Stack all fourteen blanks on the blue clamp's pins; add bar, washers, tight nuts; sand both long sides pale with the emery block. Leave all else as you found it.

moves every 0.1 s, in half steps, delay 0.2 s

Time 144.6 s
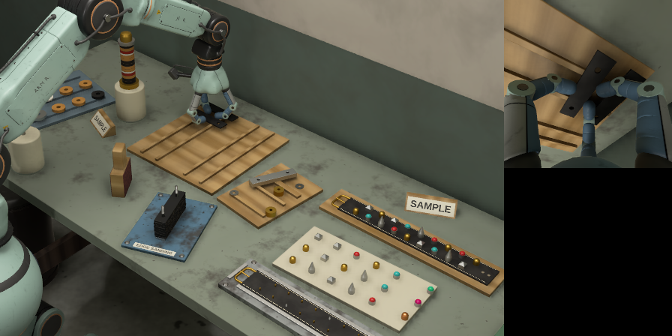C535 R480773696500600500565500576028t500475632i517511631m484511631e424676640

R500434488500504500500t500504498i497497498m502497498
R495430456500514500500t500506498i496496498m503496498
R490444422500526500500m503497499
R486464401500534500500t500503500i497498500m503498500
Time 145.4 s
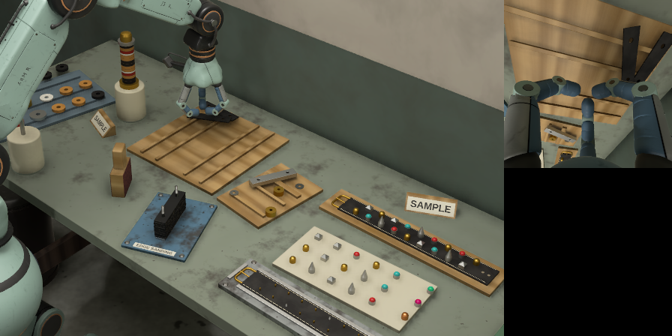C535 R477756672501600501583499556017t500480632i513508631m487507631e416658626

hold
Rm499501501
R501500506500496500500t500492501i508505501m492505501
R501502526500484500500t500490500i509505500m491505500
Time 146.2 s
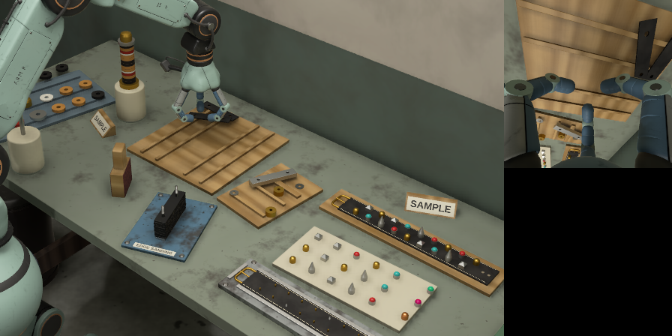C535 R477756670501600500580499560040t500472633i524514632m476513632e414655623

R504512558500464498500
R503514556500464498500
R505518554500464498500
R505520552500464498500
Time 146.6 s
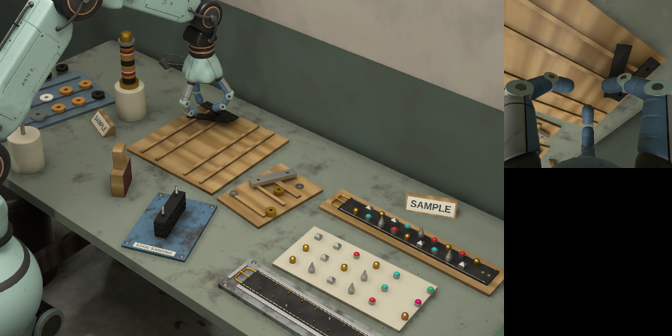C535 R478758683502600499561500580042t500471633i525514632m475514632e417661630

R504524548500466498500
R503532542500468498500
R502530530500474498500
R501516516500486500500
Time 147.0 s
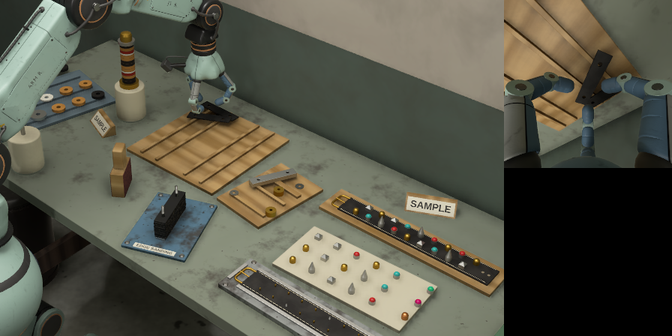C535 R479763694504600499537500593042t500471633i525514632m475514632e420669637

hold
R500500500
hold
R500504500
R500514498502498498500
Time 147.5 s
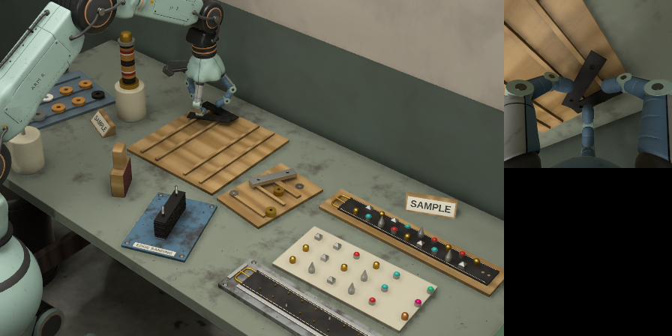C535 R479766697504600499529500596042t500471633i525514632m475514632e421673640

R499522496501498496500
R500520498
R500518498
R502514500
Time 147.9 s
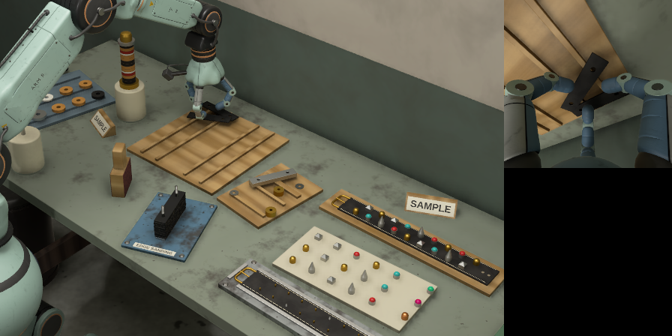C535 R479769697506600499528499596042t500471633i525514632m475514632e421672640

R502510500
R500506500
hold
Rm500500501
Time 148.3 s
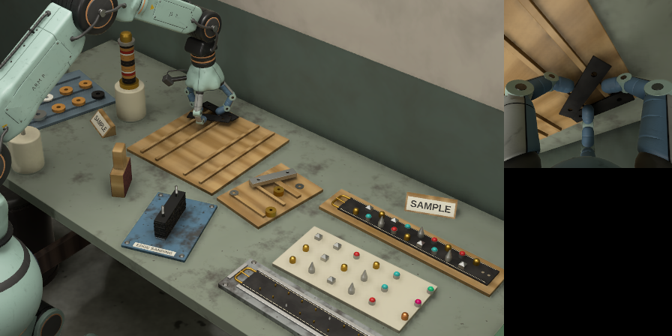C535 R479772697506600499528499596042t500471633i525514632m475514632e421674640

Rt500506500i493496500m507496501
Ri491495500m509495501
Ri496498500m504498500
Rt500499500i501500500m504497500
Rt500501498i499498498m501498498
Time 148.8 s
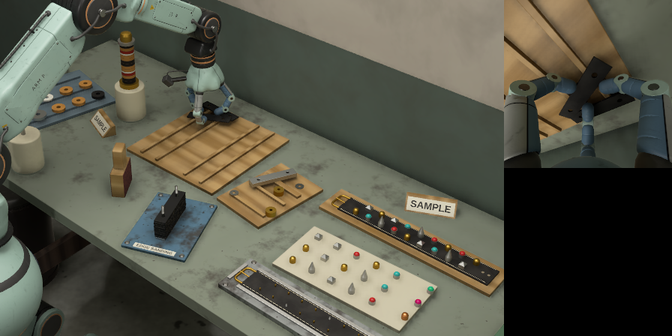C535 R479772697506600499528499596032t500475633i520512633m480512633e421674640

Rt500503497i496496497m504496497
Rt500504498i495496497
Rt500505498i495496498
Ri497496499
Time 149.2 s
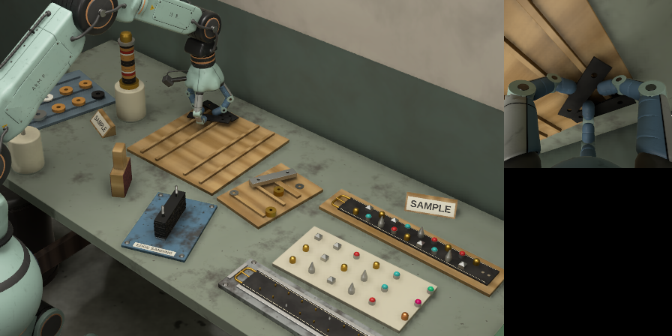C535 R479772697506600499528499596030t500474632i519511632m482511632e421674640

Ri497497499m503497498
hold
R500498500
R500492500
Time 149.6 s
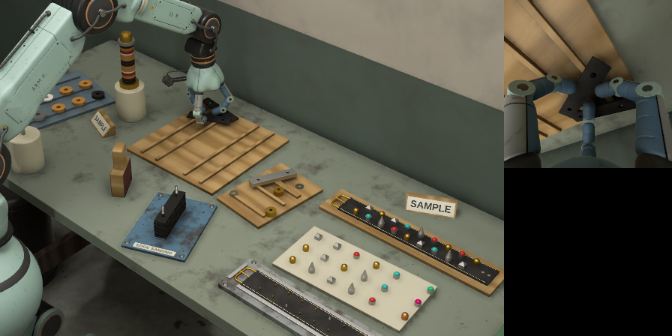C535 R479772697506600499528499596026t500474633i515511631m484511631e421674640

R500476498
R498450492501502504500
R498434480502510508500
R496440450502524508500
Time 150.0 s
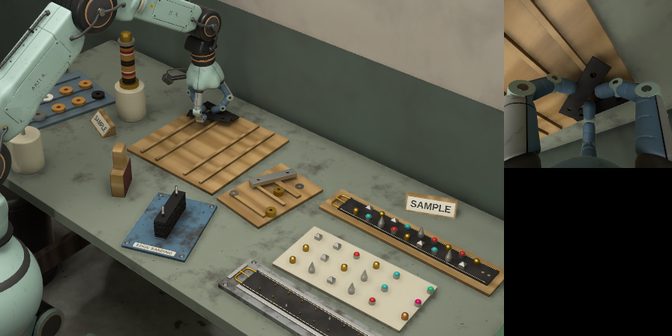C535 R479770697506600499528499596025t500474633i514511631m485511631e421673640

R492458424501534506500
R490474412501538504500
R490486412498538502500
R490492414498538502500
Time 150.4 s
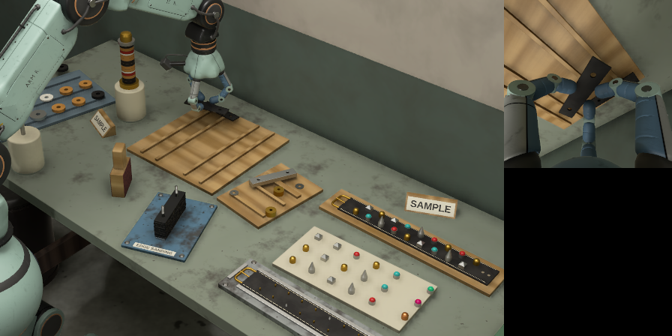C535 R478758687501600500543499591025t500474633i514511631m485511631e418664632

R490492414498538500500
R490490414498538500500
R490490414498538500500
R490492414500538500500
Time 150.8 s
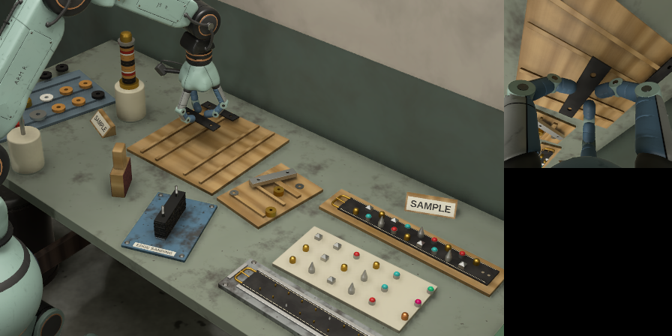C535 R475755665500600500570500572025t500474633i514511631m485511631e412652619

R490492412500540500500
R490490412498540500500
R490490412498540500500
R490492412498538500500
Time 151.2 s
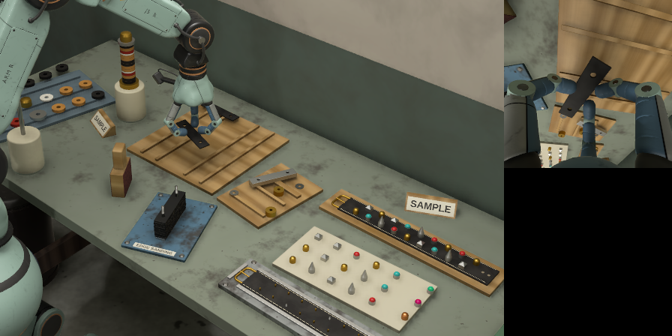C535 R474754649500600501586499552025t500474633i514511631m485511631e408648613

R490494412498538500500
R488494415498538500500
R490496414498538500500
R490498412498540500500
